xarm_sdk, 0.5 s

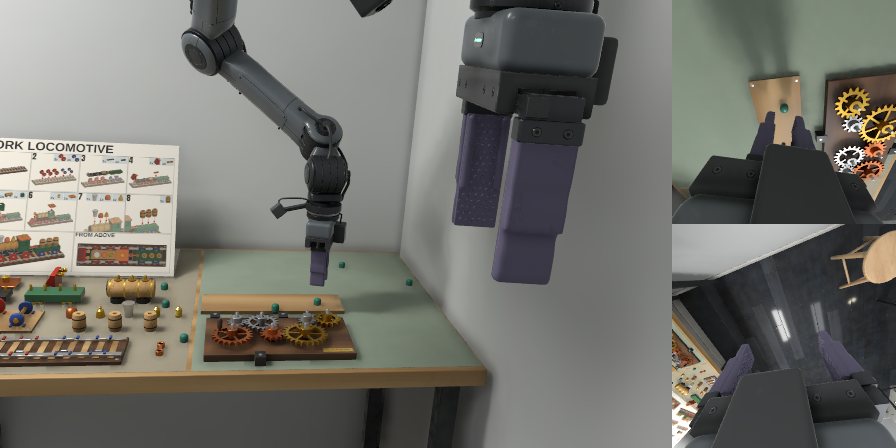R 303 -437 414, 0 0 -100, 0 -100 0, 94. L 215 367 68, 0 0 -100, -16 -99 0, 27. Base. Camera 192 -791 514, 4 96 -28, 100 -2 7
right.set_servo_cartesian([302.7, -437.3, 414.5, -180.0, 0.0, 0.0])
right.set_gripper_position(850)
left.set_servo_cartesian([214.6, 366.8, 68.3, -180.0, -0.2, -9.1])
left.set_gripper_position(240)
base.move(0.0, 0.0, 0.0)

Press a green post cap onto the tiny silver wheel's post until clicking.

left.set_servo_cartesian([215.6, 365.9, 40.4, -179.9, -0.2, -9.1])
